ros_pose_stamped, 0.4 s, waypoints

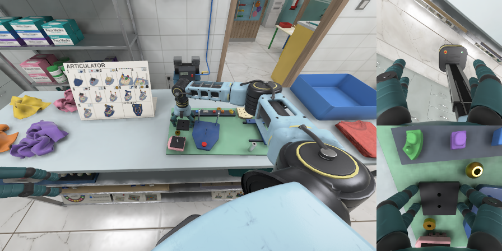R 536 -285 24, 0 0 -100, -62 -79 0, 71, tips 19 -44 131, 19 44 131, -19 42 131, -19 -44 131. L 350 217 275, 0 0 -100, 0 -100 0, 112, tips 19 66 131, 19 -66 131, -19 -66 131, -19 66 131. Base. Head -33 50. Camera 118 -42 574, 54 -35 -76, -55 -84 0
right_pose: {position: {x: 0.5363, y: -0.2846, z: 0.0239}, orientation: {x: 0.945, y: -0.326, z: 0.001, w: 0.002}}
right_gripper: {position: 0.0714}
right_thumb: {thumb_x: 0.0188, thumb_y: -0.0436, thumb_z: 0.1309}
right_index: {index_x: 0.0186, index_y: 0.0440, index_z: 0.1313}
right_middle: {middle_x: -0.0186, middle_y: 0.0421, middle_z: 0.1312}
right_ring: {ring_x: -0.0186, ring_y: -0.0444, ring_z: 0.1309}
left_pose: {position: {x: 0.3498, y: 0.2170, z: 0.2747}, orientation: {x: 1.000, y: 0.001, z: -0.001, w: 0.001}}
left_gripper: {position: 0.1117}
left_thumb: {thumb_x: 0.0186, thumb_y: 0.0661, thumb_z: 0.1310}
left_index: {index_x: 0.0186, index_y: -0.0661, index_z: 0.1310}
left_middle: {middle_x: -0.0186, middle_y: -0.0661, middle_z: 0.1310}
left_ring: {ring_x: -0.0186, ring_y: 0.0661, ring_z: 0.1310}
base: {forward: 0.0000, left: 0.0000, turn_left: 0.000}
head: {pan: -0.580, tilt: 0.868}

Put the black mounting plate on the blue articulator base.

right_pose: {position: {x: 0.5364, y: -0.2842, z: 0.0235}, orientation: {x: 0.945, y: -0.326, z: 0.001, w: 0.001}}
right_gripper: {position: 0.0486}
right_thumb: {thumb_x: 0.0188, thumb_y: -0.0340, thumb_z: 0.1309}
right_index: {index_x: 0.0186, index_y: 0.0289, index_z: 0.1303}
right_middle: {middle_x: -0.0186, middle_y: 0.0280, middle_z: 0.1301}
right_ring: {ring_x: -0.0186, ring_y: -0.0308, ring_z: 0.1308}
left_pose: {position: {x: 0.3506, y: 0.2159, z: 0.2747}, orientation: {x: 1.000, y: 0.001, z: -0.001, w: 0.000}}
base: {forward: 0.0000, left: 0.0001, turn_left: 0.000}
head: {pan: -0.575, tilt: 0.868}
